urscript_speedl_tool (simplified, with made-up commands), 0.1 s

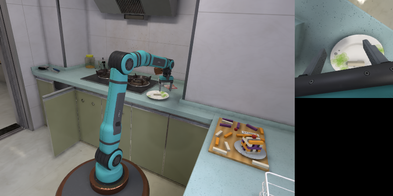R 184 539 1458, 0 100 0, -97 0 -23, 83. Base. Camera 1030, 2 39 92, 100 -6 0

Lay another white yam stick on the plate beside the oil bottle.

speedl(in_tool([0.295, -0.026, -0.004, -0.01, 0.03, -0.57]), a=5)
rq_move(62)
set_base([0.000, 0.000, 0.00])
